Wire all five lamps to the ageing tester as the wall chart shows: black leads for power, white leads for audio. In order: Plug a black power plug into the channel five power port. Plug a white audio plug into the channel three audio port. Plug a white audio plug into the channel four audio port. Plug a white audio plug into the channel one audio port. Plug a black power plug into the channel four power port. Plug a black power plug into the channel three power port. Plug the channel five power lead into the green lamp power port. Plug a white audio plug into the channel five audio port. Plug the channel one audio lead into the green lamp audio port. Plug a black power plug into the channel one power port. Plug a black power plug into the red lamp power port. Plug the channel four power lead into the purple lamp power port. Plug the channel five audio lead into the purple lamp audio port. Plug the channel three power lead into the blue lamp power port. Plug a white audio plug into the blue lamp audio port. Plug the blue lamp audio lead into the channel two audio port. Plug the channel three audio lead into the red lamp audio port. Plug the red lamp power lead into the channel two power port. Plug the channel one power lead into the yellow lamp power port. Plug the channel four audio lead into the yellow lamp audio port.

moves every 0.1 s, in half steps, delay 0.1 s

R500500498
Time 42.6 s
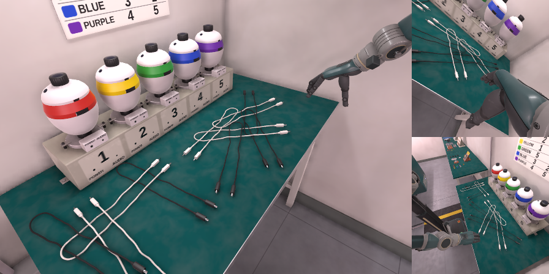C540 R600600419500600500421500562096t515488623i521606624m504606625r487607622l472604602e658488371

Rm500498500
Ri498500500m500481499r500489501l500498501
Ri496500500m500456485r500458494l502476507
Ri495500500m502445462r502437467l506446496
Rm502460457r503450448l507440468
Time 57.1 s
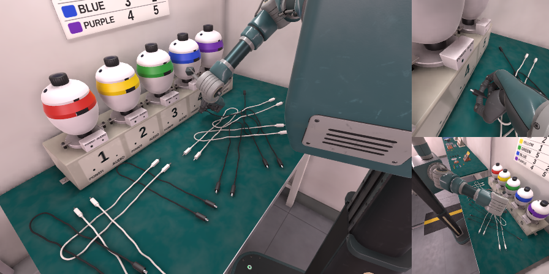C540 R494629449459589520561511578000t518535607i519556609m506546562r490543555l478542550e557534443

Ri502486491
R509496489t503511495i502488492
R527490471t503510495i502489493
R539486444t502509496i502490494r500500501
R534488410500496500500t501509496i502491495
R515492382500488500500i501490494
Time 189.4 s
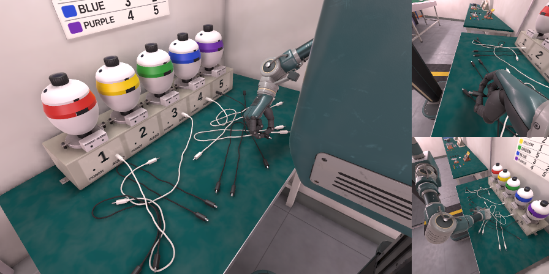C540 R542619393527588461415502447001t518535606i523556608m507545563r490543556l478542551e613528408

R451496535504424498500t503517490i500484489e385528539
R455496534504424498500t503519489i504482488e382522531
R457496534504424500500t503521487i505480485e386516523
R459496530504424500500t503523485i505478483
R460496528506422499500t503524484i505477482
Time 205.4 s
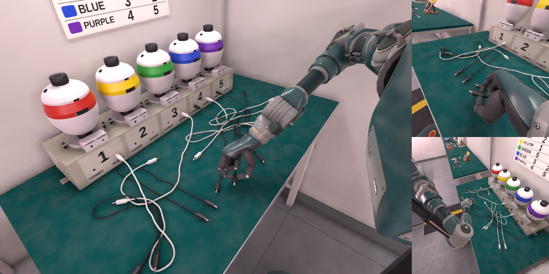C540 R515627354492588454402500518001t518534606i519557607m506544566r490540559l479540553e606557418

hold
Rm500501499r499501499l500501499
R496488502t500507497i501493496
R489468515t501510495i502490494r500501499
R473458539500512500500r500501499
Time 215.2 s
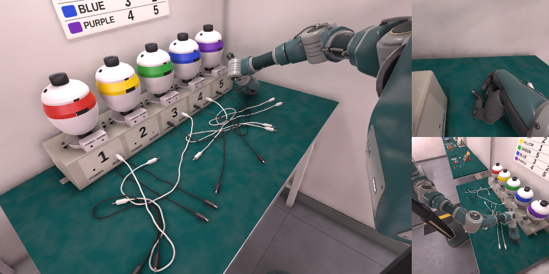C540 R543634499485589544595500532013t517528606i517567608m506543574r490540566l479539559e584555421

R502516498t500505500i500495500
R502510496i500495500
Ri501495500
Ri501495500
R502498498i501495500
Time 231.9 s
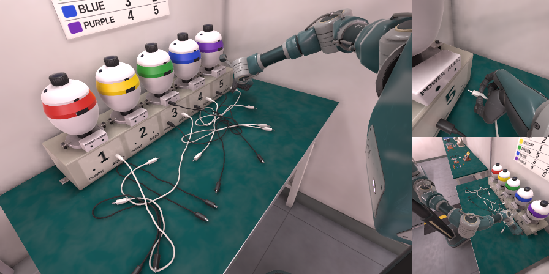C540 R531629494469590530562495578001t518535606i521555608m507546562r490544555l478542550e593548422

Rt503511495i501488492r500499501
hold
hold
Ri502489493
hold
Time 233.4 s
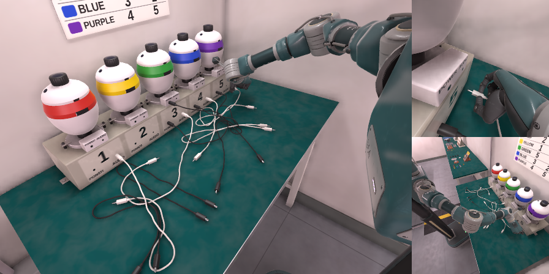C540 R531629495487593534568483572001t519535606i520555608m507546562r490543556l478542551e586550423

hold
hold
Ri499488491m500499500
hold
hold
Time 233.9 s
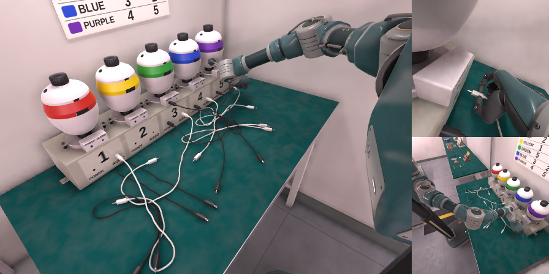C540 R531629495494594534569480569000t519535607i520555608m507545562r490543555l478542551e581551422

Ri502489492
hold
hold
hold
R502496496500484500500
R504494496500472500500
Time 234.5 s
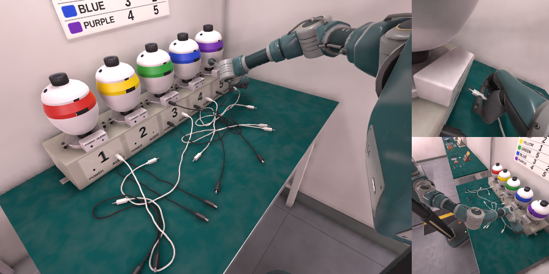C540 R531629495494594534569480569000t519535607i519555608m507545562r490543555l478542551e580551422

R506494495500476500500
hold
hold
hold
R500498498
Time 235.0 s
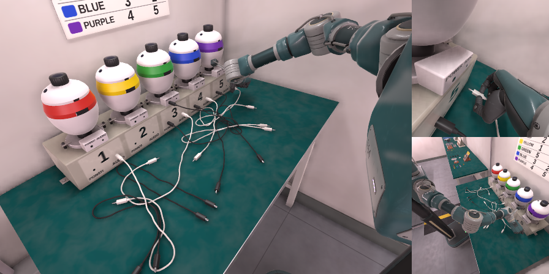C540 R531628495489594533559480578000t519535607i519555608m507545562r490543555l478542551e586549423

R500498500
R492498505
R485500509
R483498512500498500500
R489498509
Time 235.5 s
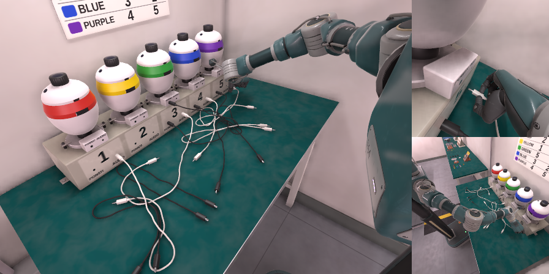C540 R529629497489594533559480578000t519535607i519555608m507545562r490543555l478542551e584550422

R493496507
R492498505
hold
Rt502513493i503488492
Rt502515492i503486491
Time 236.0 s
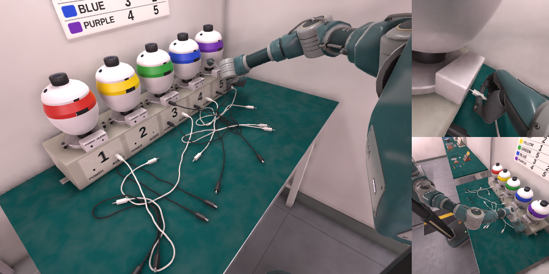C540 R527629498489594533559480578000t519535607i519555608m507545562r490543555l478542551e581551422

Rt502518490i504484489
Rt502520488i504482487
Rt503522486i505480485
Rt503524484i506478483
hold
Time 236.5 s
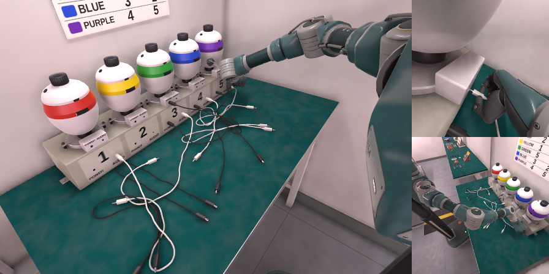C540 R527629498489594533559480578000t519535606i519555608m507545562r490543555l478542551e581551422

Ri506478482
R498496498
hold
hold
R492498501t502524483
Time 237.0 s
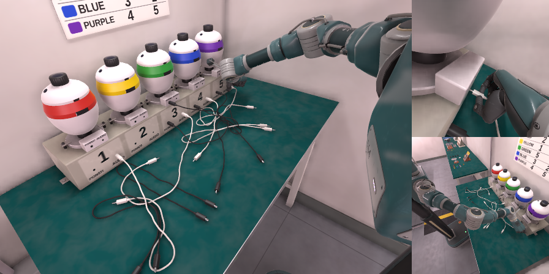C540 R527628498489594533559480578000t519535606i519555608m507545562r490543555l478542551e581551422

R484498505
R480498506
R482496504
R484496501
R484496503
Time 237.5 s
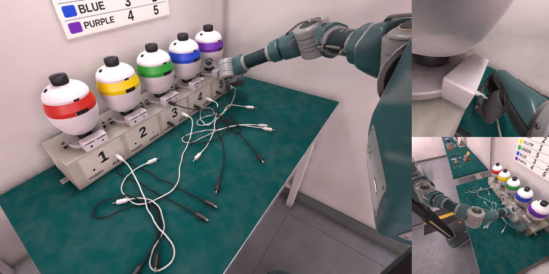C540 R526629500490594533559479578000t517536606i519556608m507545562r490543555l478542551e578552422

R484498503
hold
R484496501
R486496501
hold
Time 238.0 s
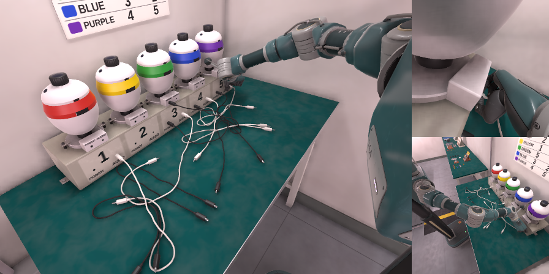C540 R525629500490594533559479578000t516536606i518556608m507545562r490543555l478542551e577552422

hold
hold
R493498495t503517490i504483489
R499498490t501505497i501494497
R501498490t500499500i500501500
Rt500498500
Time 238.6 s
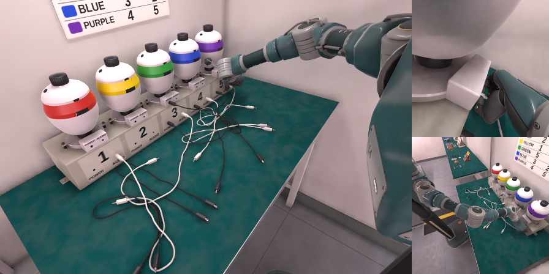C540 R525629500489594533559479578000t517536606i518556609m507545562r490543555l478542551e577552422

Rt499498500i500501500
R499494492i500499500
R504474484t500496500i500502499
R515450468t500493502i499508498m500499505r500498504l501498503
R537440442t501495501i499508498m500499506r500499503l501497504
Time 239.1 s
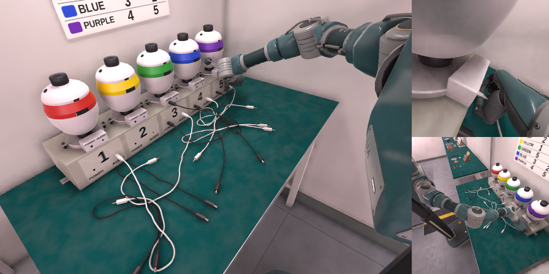C540 R525627499489594532559480578004t516533606i518560609m507545562r490543555l478542551e579551422

R551446419i500505499m500500506r500498507l500499504
R522466393i500501500m500500506r500499504l500499502
R474480378i500499500m500500506l500500502
R438494369r500500502
R426498370i500499500r500500502l500500502
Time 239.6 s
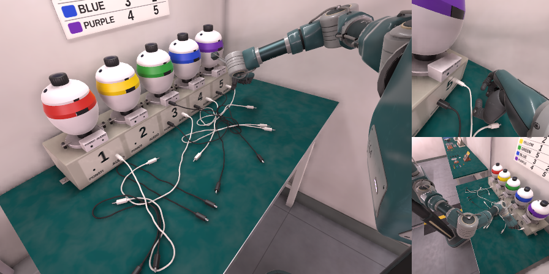C540 R530616478488594533559480578012t517528607i517567608m507544572r490540562l478540556e594545423

R424500373r500500502e432510502
R422500375r500500502l500500502
R420500377r500500502
R420502377498498498500
R419502381498492498500l501500501e408518483
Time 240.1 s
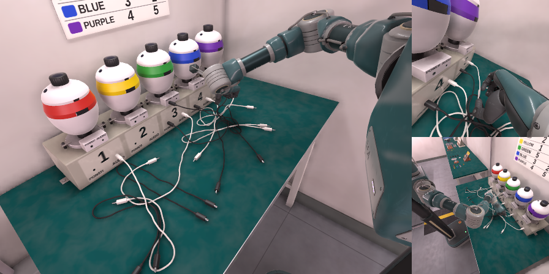C540 R510616448489594533559480578011t517528607i517566608m507544574r490540565l478540558e577548423

R419502381496484500500e402490479
R419502383494478501500e405478477
R419502385492474501500e405474471
R421502387492472499500e415484468
R421502389492470499500l500499500e420494463
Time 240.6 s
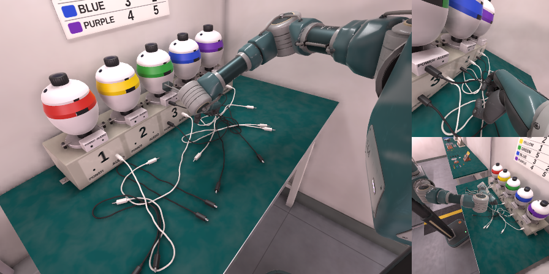C540 R490617418485595527547483587011t517528607i517566608m507544574r490540566l479540559e553547417

R419502389490468499500e426506459
R417502389490466499500e427506455
R419504389490466499500
R419506389492466499500
R419506387492466497500
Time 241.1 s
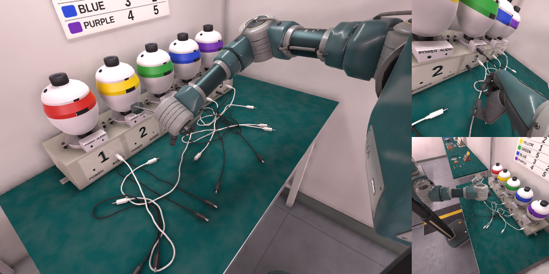C540 R469618390480597515521489597011t517528607i517566608m507544574r490540566l479539559e534547406

R419506387492466497500
R419508387492468497500
R419510389492470497500
R419516391494474497500
R424522397494476499500e450528414
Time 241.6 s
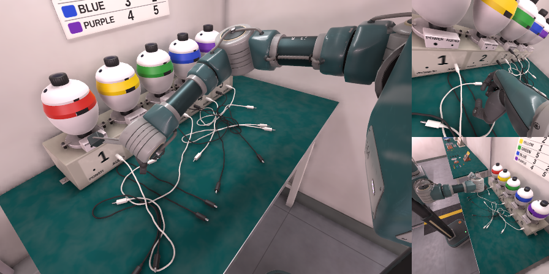C540 R449620362481598503494496600011t517528607i517566608m507544574r490540566l479539559e517549389

R438534413496482498500e465538423
R456544438496486500500
R477548468498492500500
R493544489
R500528500
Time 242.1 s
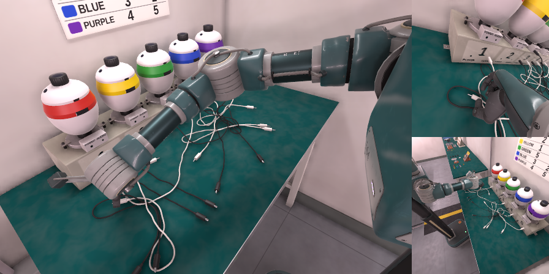C540 R435629343483599496479500598011t517528607i517566608m507544574r490540566l479539559e509556372

hold
hold
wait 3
R502498500
hold
hold
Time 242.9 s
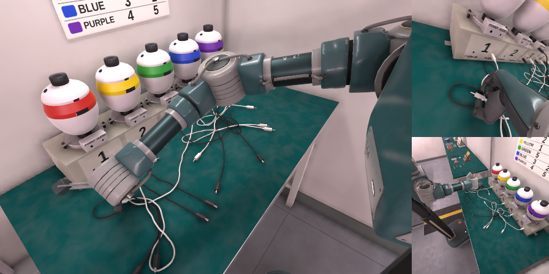C540 R435633343483598496479500598011t517528607i517566608m507544574r490540566l479539559e509558371

hold
R473498494t500498499i500502500
R447500489e485514447
R445514489t500498500i500501500e486524439
R465528495
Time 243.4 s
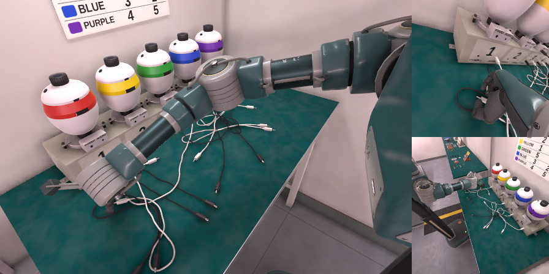C540 R428633342483599496479500598014t517527606i517568608m507544574r490540566l479539559e507559366

R492522503
R512510503
R529500505
R535500507
R537498507
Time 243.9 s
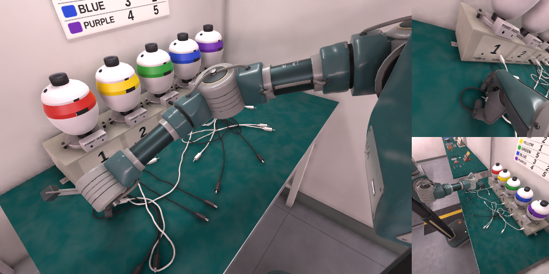C540 R429637343483598496479500598014t517526606i517567608m507544574r490540566l479539559e508562365

R533500505t500502500i500498500
R526500504t500503499i500498499r500500499
R520500502t500502500i500499500r499500500
Rt500503499i500497499r500500499
Rt500500501i500500501r500500501
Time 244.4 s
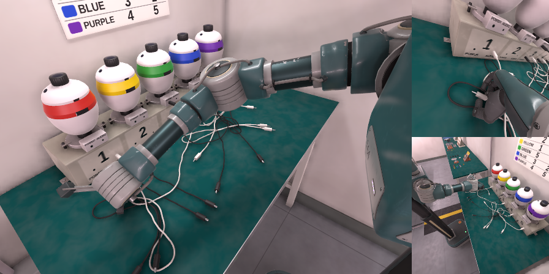C540 R435637344483598496479500598011t517529606i517566607m507544574r490540566l479539559e510562370

Rt500499500
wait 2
R502500498500502500500
R500500498502504498500
R500502498
R500506498500502498500
